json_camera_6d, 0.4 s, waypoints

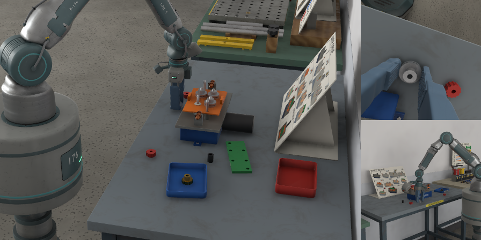R -7 -67 2127, 0 85 52, 21 -51 83, 37. Base. Camera 941, 2 -89 -46
{"arm": {"position": [-0.007, -0.067, 2.127], "rotation": [-0.978, -0.109, 0.180, 0.210, -0.511, 0.833], "gripper": 0.037}, "base": [0.000, 0.000, 0.000]}

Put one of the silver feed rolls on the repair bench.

{"arm": {"position": [-0.007, -0.064, 2.128], "rotation": [-0.980, -0.109, 0.169, 0.201, -0.515, 0.833], "gripper": 0.028}, "base": [0.000, -0.001, 0.000]}
